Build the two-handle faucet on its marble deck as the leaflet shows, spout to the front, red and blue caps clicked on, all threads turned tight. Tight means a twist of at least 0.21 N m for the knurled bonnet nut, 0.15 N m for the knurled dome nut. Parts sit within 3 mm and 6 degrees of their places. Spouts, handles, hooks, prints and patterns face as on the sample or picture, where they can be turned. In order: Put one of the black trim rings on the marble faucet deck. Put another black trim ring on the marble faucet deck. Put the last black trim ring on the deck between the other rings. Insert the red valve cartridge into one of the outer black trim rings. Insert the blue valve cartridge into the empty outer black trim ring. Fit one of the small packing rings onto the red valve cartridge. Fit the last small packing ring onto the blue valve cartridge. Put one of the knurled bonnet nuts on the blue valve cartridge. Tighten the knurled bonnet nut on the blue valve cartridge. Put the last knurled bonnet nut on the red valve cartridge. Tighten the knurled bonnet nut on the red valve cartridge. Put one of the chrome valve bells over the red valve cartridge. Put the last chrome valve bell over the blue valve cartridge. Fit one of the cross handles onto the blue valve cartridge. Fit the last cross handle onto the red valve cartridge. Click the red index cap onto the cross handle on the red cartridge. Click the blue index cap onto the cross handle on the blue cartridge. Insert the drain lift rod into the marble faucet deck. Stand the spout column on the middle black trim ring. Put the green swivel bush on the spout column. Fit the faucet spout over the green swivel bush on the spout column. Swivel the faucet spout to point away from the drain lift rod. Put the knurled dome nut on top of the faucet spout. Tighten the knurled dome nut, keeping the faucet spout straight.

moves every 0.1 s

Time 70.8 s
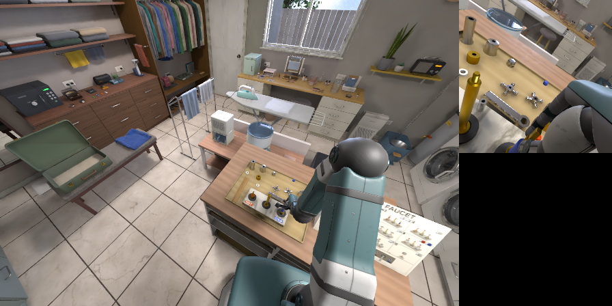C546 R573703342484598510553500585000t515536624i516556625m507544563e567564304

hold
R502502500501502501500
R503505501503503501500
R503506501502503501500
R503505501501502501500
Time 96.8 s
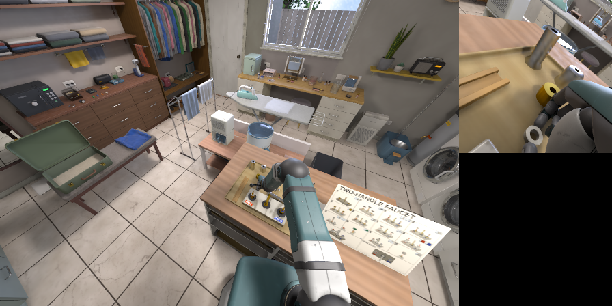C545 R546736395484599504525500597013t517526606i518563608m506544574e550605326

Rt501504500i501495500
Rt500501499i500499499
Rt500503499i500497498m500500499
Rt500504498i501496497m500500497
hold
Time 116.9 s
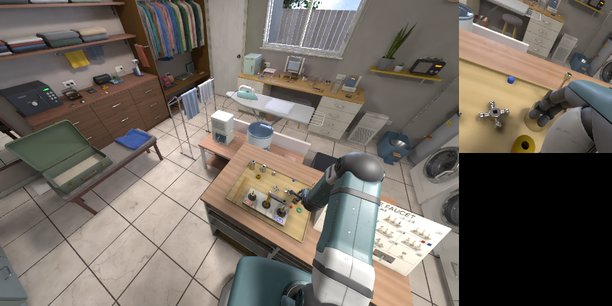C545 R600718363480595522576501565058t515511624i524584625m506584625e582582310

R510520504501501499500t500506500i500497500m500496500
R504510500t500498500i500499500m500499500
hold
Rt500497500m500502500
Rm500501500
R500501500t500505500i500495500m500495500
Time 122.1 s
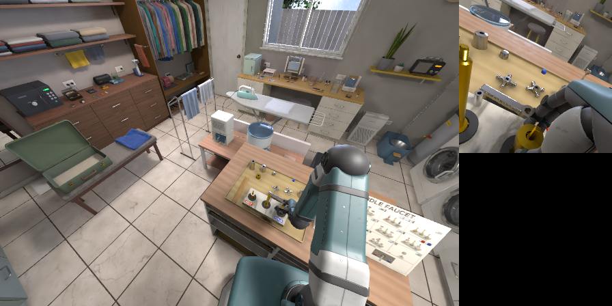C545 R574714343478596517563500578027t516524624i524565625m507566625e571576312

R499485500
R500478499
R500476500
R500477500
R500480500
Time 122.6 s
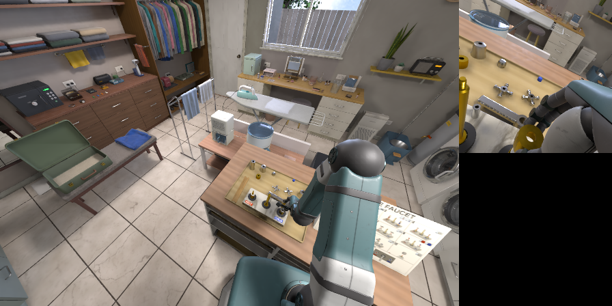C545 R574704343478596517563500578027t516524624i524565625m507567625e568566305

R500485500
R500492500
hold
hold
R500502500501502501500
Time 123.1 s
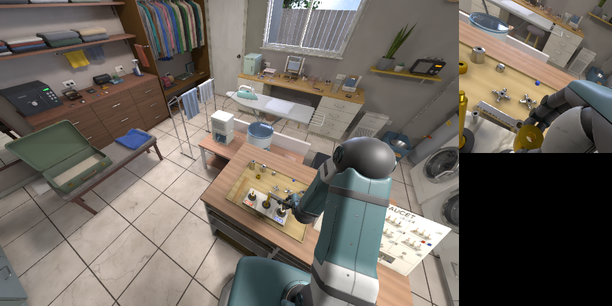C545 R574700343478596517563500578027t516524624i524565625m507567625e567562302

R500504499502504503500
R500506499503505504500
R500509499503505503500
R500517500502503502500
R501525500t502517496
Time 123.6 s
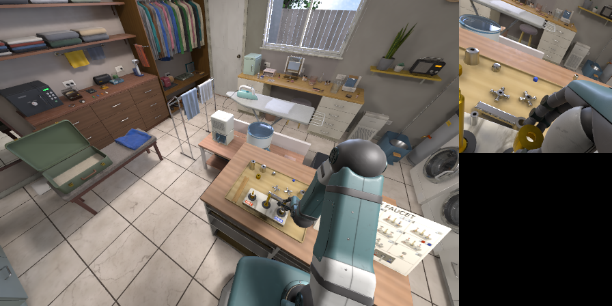C545 R573705343475594523568501573027t516524624i524565625m507567625e569568307

R501527500
R501523500
R501516500
R501511499500501500500
R500507499
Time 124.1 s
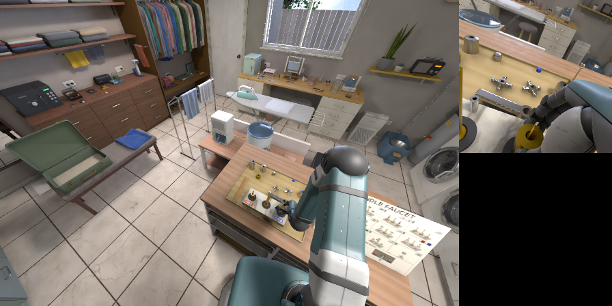C545 R574715344475594524569500573027t517524624i524565625m507566624e572578313

Rm499493499
hold
hold
R499503500
R499502499
Rt499516496m500493498
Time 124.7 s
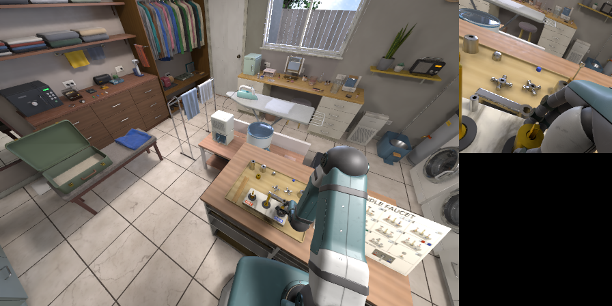C545 R574715343475594523569501573027t517524624i524565625m506566626e571578313

R500502498
R501501499
R502501501
R501501502
hold
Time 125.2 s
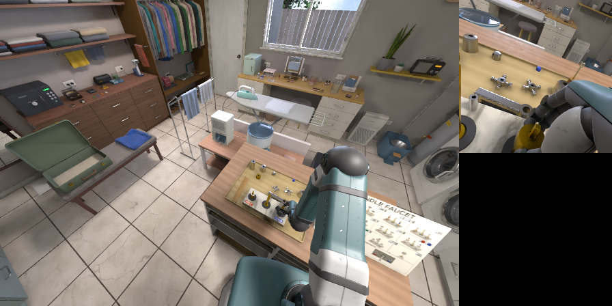C545 R574715343475594523569500572027t516524624i524565625m506566626e572579313

R500501502
R499501502
R498501501
R498500499500500500500
R499500498
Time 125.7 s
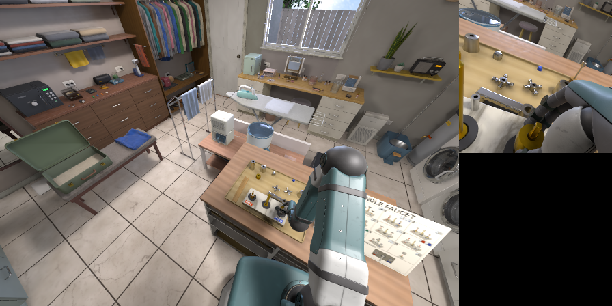C545 R573716343474594523569501573027t515524624i524565625m506567626e571579313

R500500498
R501500498
hold
R501500499
R500501500m500491496
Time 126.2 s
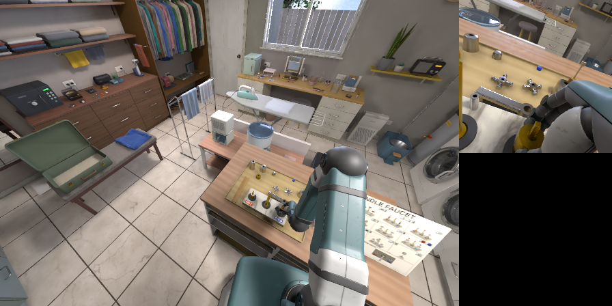C545 R574716343475594523569501572027t516524624i524565625m506567626e572579313

hold
hold
hold
R500499500t500508499i499496499m500496499
Rt500499500i500499500m500499500
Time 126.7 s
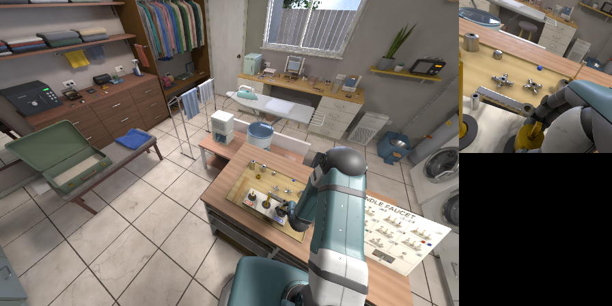C545 R574716343475594523569501573028t515524624i524565625m507567626e571580313

Rt500498500i500502500m500502500
R500499500499499499500t500496500i500505500m500504500
R500498500497494496500t500491500i500513500m500512500
R499498501495488492500i500512500m500511499
R499499502493485490500t500495500i500508500m500507499
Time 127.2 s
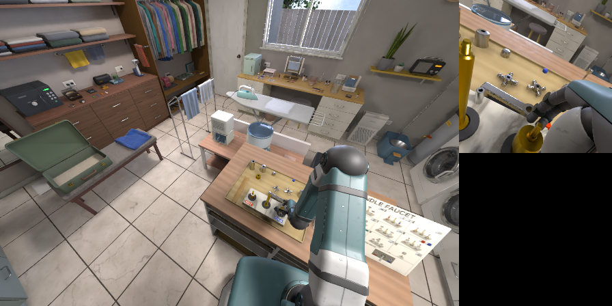C545 R574716343480597515559500580048t515515625i524578626m507578625e571578312

R499500502493484490500t500499500
R498500502494485490500t500501500
R500499502495485491500
R510500500495487490500
R519502500496490491500
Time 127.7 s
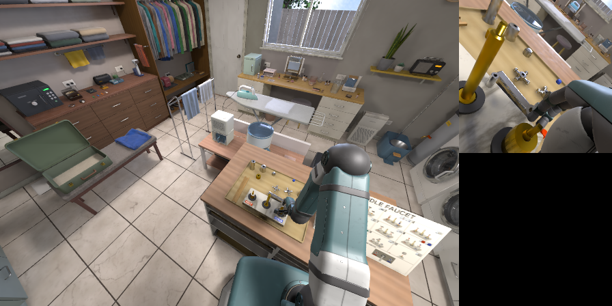C545 R577716343497600501536500593049t515515624i524579626m507579625e570575311

R516502507498495494500
R507501512499498498500
R491500506500497500500
R478500499500495500500
R475500506500494500500
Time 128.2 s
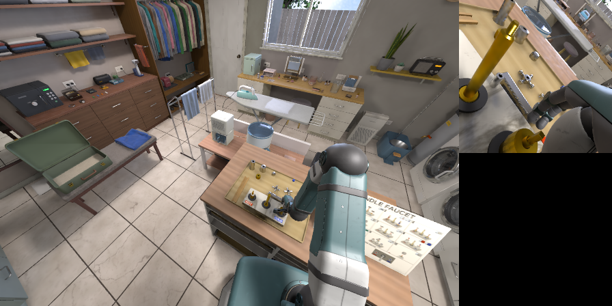C545 R574716346500600499528500596051t513513624i524579626m507579625e569576312

R478500514500494500500t504502500
R486500505
R497500490501501500500t502505500
R518499484501506500500t500502500
R534500488500510500500
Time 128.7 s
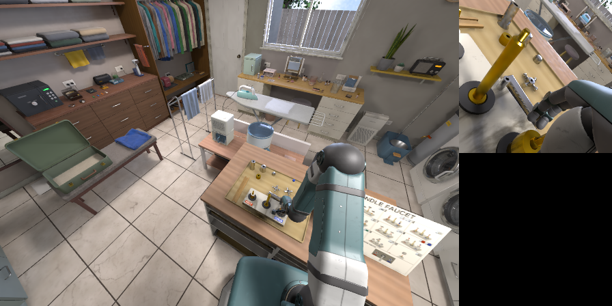C545 R575716345500600500529500596048t516516625i524579626m507579625e568576312

R528501500
R511500510
R492499507500498500500
R478500500500495500500t499500500
R475500506500493500500t503501500
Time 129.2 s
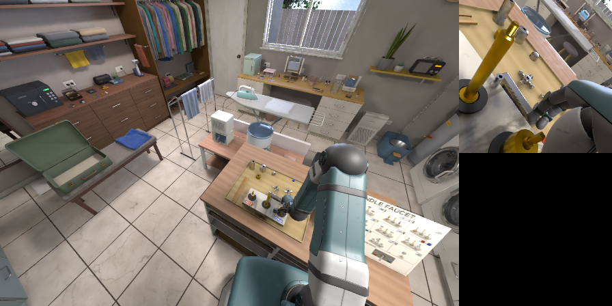C545 R574716346500600500528500596051t513513624i524579626m507579625e569576312

R479500514500494500500t504503500
R487500504
R497500489t502506500
R517500484500505500500t501502500
R534500489500510500500t499500500
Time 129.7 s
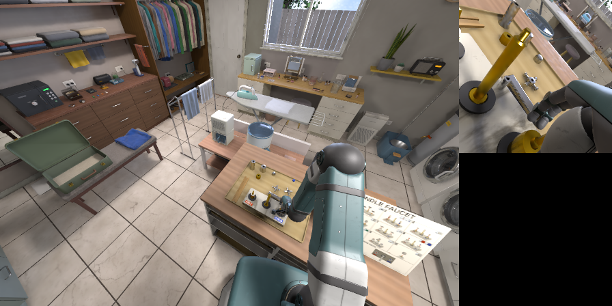C545 R575716345500600500529500596048t516516624i524579626m507579625e568576312

R528500501500507500500t499499500
R512500510
R492500506500497500500
R478500499500495500500
R475500506500493500500
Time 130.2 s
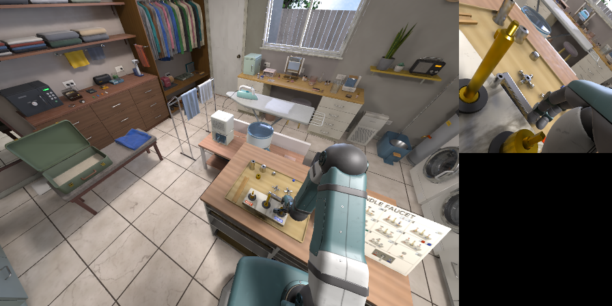C545 R574716346500600500528500596051t513513624i524579626m507579625e569576312

R478500514500494500500t504503500
R487500504
R497500489t502506500
R518500484500505500500t500502500
R534500489501510500500
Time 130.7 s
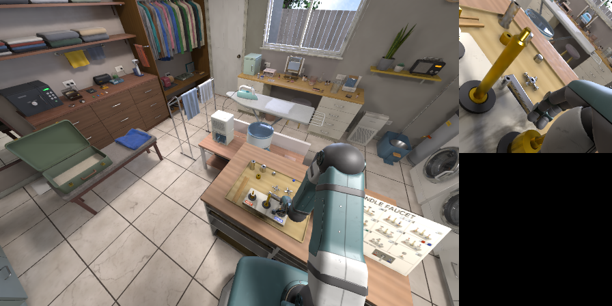C545 R575716345500600500529500596048t516516625i524579626m507579625e568576312

R528500501500507500500t499499500
R512500510
R492500506500497500500
R478500499500495500500
R475500506500493500500
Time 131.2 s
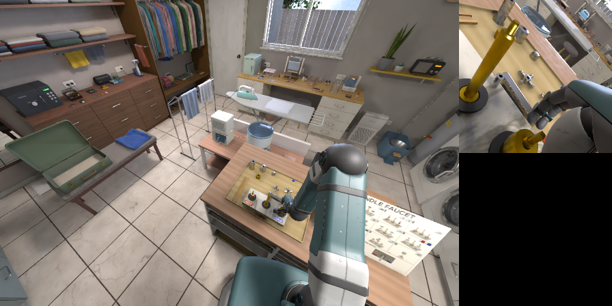C545 R574717346500600500528500596051t512513624i524579626m507579625e569576312

R479500514500494500500t504502500
R487500505t504504500
R497500490t503506500
R517499484501505500500t501503500
R534500488501510500500t499500500
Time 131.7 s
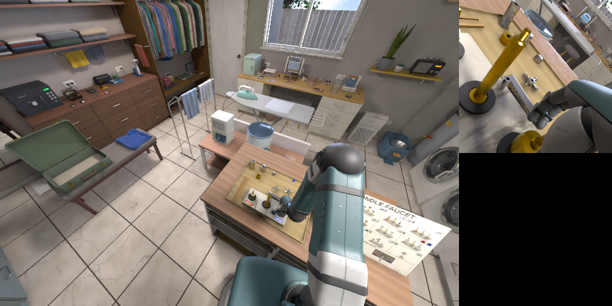C545 R575716345500600500529500596048t517516625i524579626m507579625e568576312

R528501500500507500500
R512500510
R492500507500497500500
R478500500500495500500
R475500506500493500500
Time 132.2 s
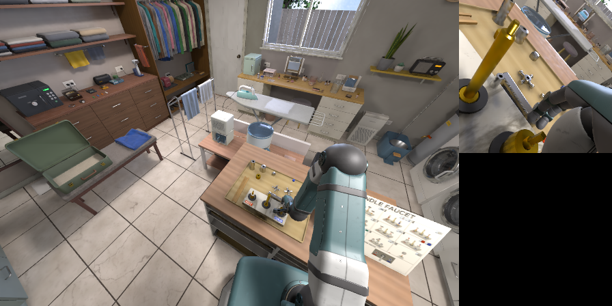C545 R574717346500600500528500596052t513512624i524579626m507579625e569576312

R479499514500494500500t504503500
R487499504500497500500t504505500
R497500490500500500500t502506500
R517500484500505500500
R534500488500510500500t499500500
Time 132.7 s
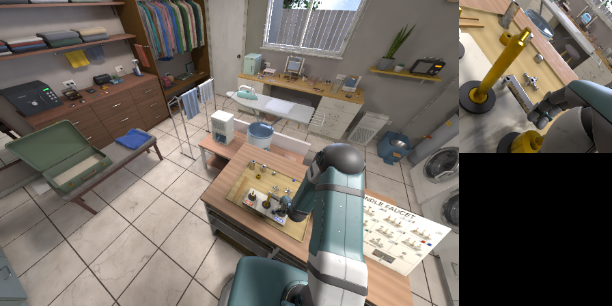C545 R575716345500600500529500596048t516516625i524579626m507579625e568576312

R528501500
R512501510
R492500507500498500500
R478499500500495500500
R475499506500493500500
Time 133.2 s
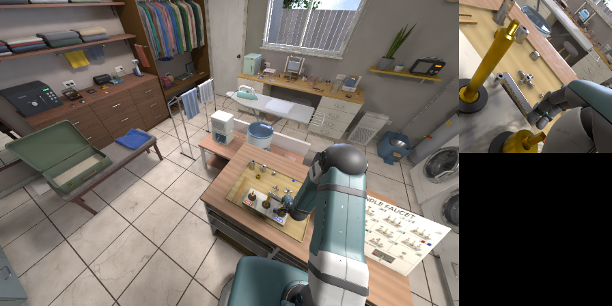C545 R574717346500600500528500596052t512512624i524579626m507579625e569576312

R479500514500494500500t504503500
R487500505t504505500
R497500490t503506500
R517500484501505500500t501503500
R534500488501510500500t499500500
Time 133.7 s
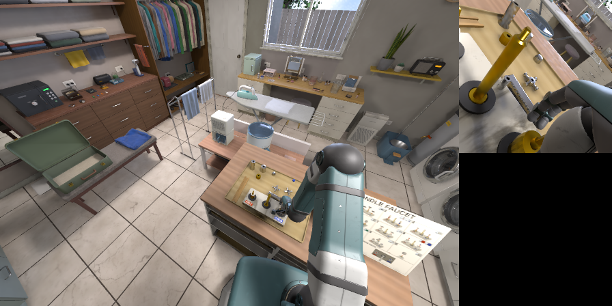C545 R575717345500600500529500596048t517516625i524579626m507579625e568576313

R528501500500507500500
R512500510
R492500507500497500500
R478499500500494500500
R475499506500493500500
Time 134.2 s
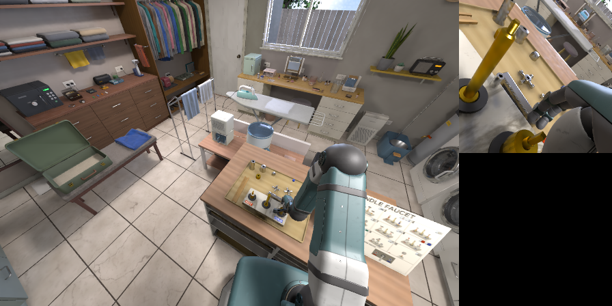C545 R574717347500600500528500596052t512512624i524579626m507579625e569576312

R479500514500494500500t505503500
R486500505t504505500
R494500491t503507500
R498500489t501503500
R499500495t499500500
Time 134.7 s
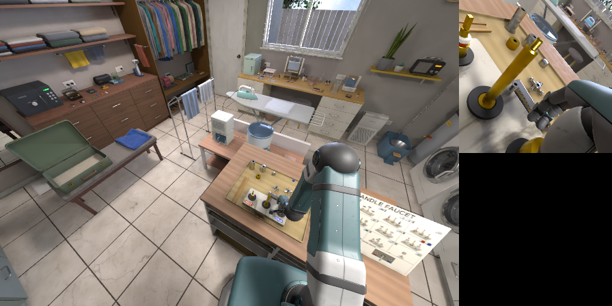C545 R569717346500600500524500597048t517516625i524579626m507579625e565576313

hold
hold
R520500495500505500500
R537500492500510500500
R530500500500508500500
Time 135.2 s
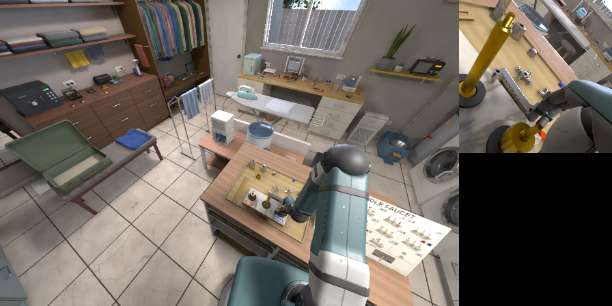C545 R578717344500600500533500594048t515516624i524579626m507579625e570576312

R513500509500502500500
R492500506500497499500
R478500500500494500500
R475499506500493500500
R478499514500494500500t505502500
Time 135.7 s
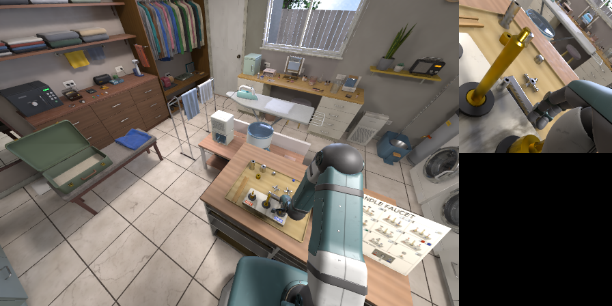C545 R572717348500600500525500597053t513511624i524579626m507579625e567576313

R486500505t505505500
R497500490t503506500
R516500484501505500500t500503500
R531500487501509500500t499500500
R526501498500507501500
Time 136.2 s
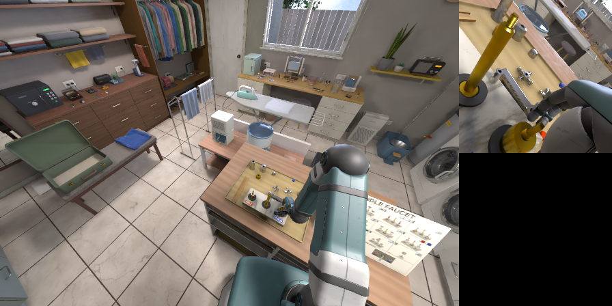C545 R578717344500600500532500595048t516516624i524579626m507579625e570576312

R512500508
R494500506500498500500
R481499501500495500500
R477499506500493500500
R479500512500494500500
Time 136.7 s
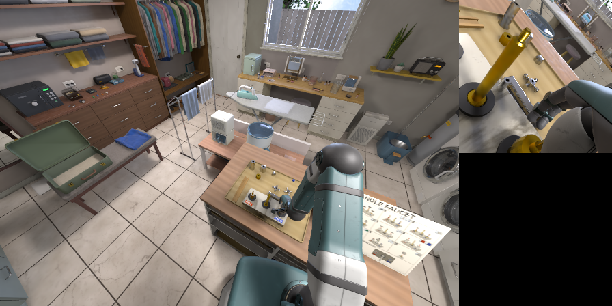C545 R572717347500600500526500597052t514512624i524579626m507579625e567576313

R488500503500497500500t502503500
R499500490500500500500t501504500
R517500486500505500500t500501500
R530501490500509500500
R525501500
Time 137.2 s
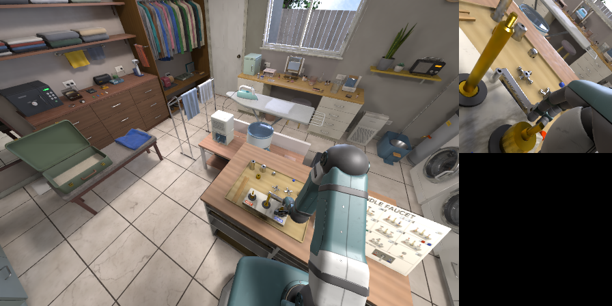C545 R578717344500600500532500595048t515516624i524579626m507579625e570576312

R511500508500502500500
R493499506500498500500
R481500501500495500500
R478500505500494500500
R480500511500494500500t504502500
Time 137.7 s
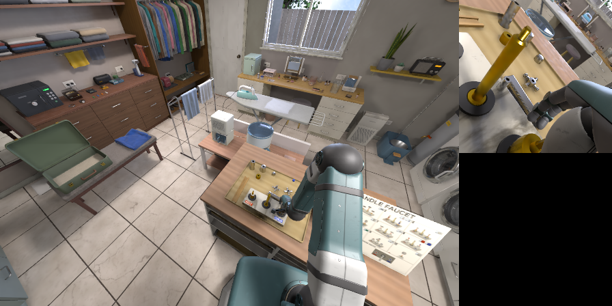C545 R572717347500600500526500597052t514512625i524579626m507579625e567576313

R488500503t503503500
R498500491500501500500t502504500
R516500486500505500500t500501500
R529500490500508500500
R524500500500506500500
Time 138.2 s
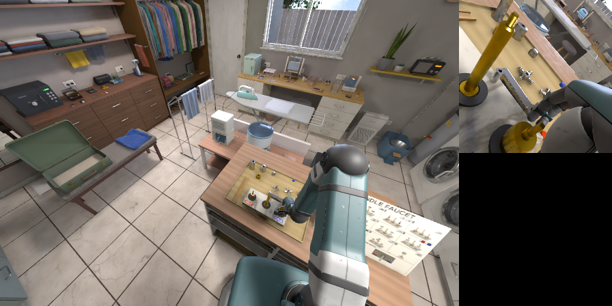C545 R577717344500600500532500595049t516515624i524579626m507579625e570576312

R512500508t499500500
R494500506500498500500
R481500501500495500500
R477500506500494500500
R479500511500494500500t503502500
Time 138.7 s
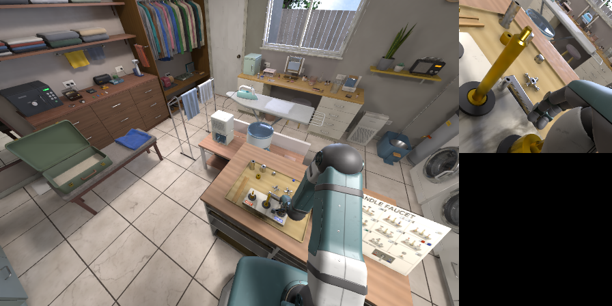C545 R572717347500600500526500597052t513512625i524579626m507579625e567577313

R488500503t503503500
R499500491501501500500t503504500
R516499486501506500500t501501500
R529500490500508500500
R525501500499506500500t499500500
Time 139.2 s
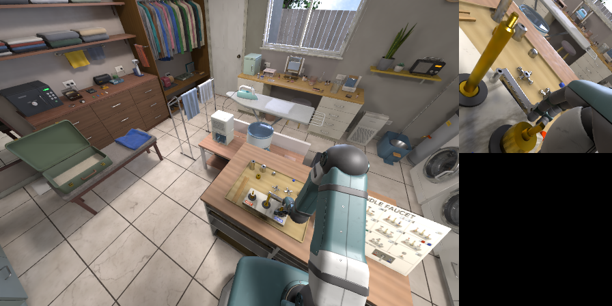C545 R578717344500600500532500595048t516515625i524579626m507579625e570577312

R512500508
R494499506500498500500
R480500501500495500500
R477500506500494500500
R479500512500494500500t503502500
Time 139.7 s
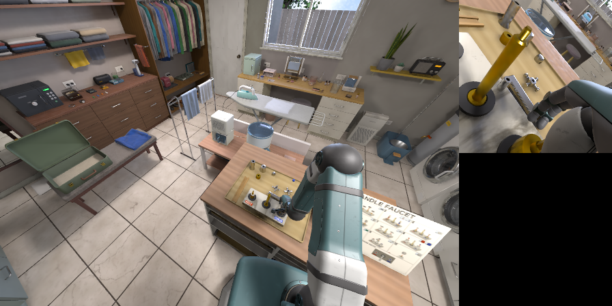C545 R572717347500600500526500597052t513512625i524579626m507579625e567577313

R488500503t503503500
R497500490501500500500t502504500
R507499487501503500500
R513499490500504500500t499500500
R509500495
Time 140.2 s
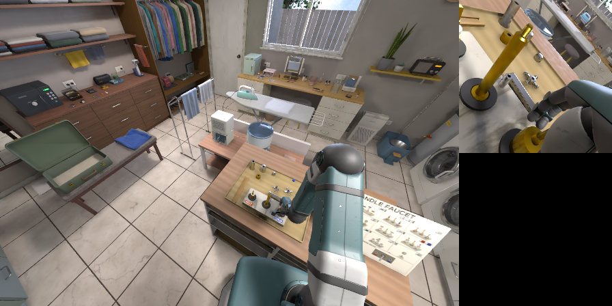C545 R573717344500600500528500596048t515516625i524579626m507579625e567576313

R503500499500501500500
hold
hold
R500500499499497498500t500503500i500498500m500499500
R499500499499493496500t501508499i499496500m500497500
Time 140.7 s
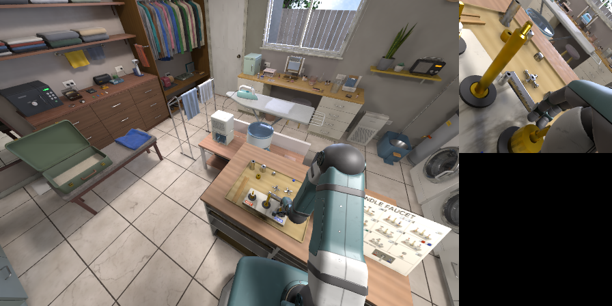C545 R573717343502600499525500597047t515517625i524578626m507579625e568576312

R498500500499491494500t500504500i500498500m500499500
R498500500499491494500t500498500
R499500500499492495500i500501500
R499500500499492495500
R499500500499492495500
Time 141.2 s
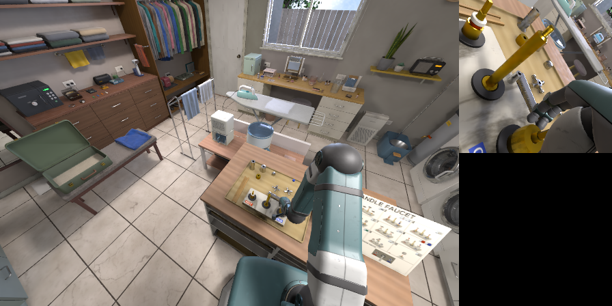C545 R573717343513599499509500600046t515517624i524577626m507578625e567576313

R498500500499492495500
R498500500500492494500
R499500500500492494500
R499500499500492494500
R499500499500492494500
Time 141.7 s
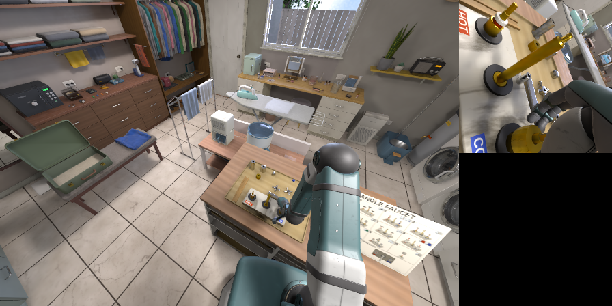C545 R573717343524597501494500600046t515516624i524577626m507578625e566577313

R499500500501492494500
R499501500501492494500
R499501499501492494500
R499500499501493494500
R499500499
